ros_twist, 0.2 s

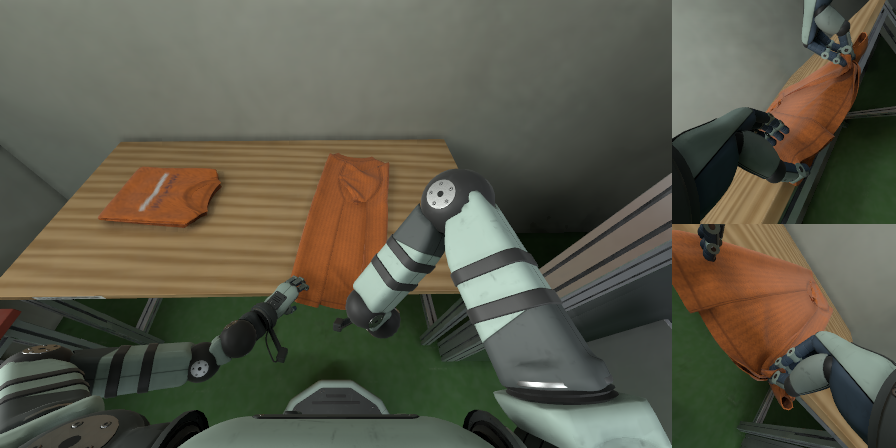R 380 -75 28, 3 -1 -100, 100 1 3, 0, tips 12 30 104, 18 39 105, 3 41 106, -11 39 102. L 386 101 31, 35 -24 -90, -77 46 -43, 49, tips 13 -8 105, 18 -70 105, 3 -70 105, -11 -70 102. Base. Head 0 52. Camera 129 1 687, 61 0 -79, 0 -100 0

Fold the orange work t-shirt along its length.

right_twist: {linear: {x: 0.000, y: 0.000, z: 0.000}, angular: {x: 0.00, y: 0.00, z: 0.00}}
right_gripper: {position: 0.000}
right_thumb: {thumb_x: 0.000, thumb_y: 0.000, thumb_z: 0.000}
right_index: {index_x: 0.000, index_y: 0.000, index_z: 0.000}
right_middle: {middle_x: 0.000, middle_y: 0.000, middle_z: 0.000}
right_ring: {ring_x: 0.000, ring_y: 0.000, ring_z: 0.000}
left_twist: {linear: {x: -0.006, y: 0.002, z: 0.002}, angular: {x: 0.00, y: -0.04, z: 0.01}}
left_gripper: {position: 0.049}
left_thumb: {thumb_x: 0.000, thumb_y: 0.000, thumb_z: 0.000}
left_index: {index_x: 0.000, index_y: 0.000, index_z: 0.000}
left_middle: {middle_x: 0.000, middle_y: 0.000, middle_z: 0.000}
left_ring: {ring_x: 0.000, ring_y: 0.000, ring_z: 0.000}
cmd_vel: {linear: {x: 0.000, y: 0.000}, angular: {z: 0.00}}
head: {pan: 0.00, tilt: 0.00}
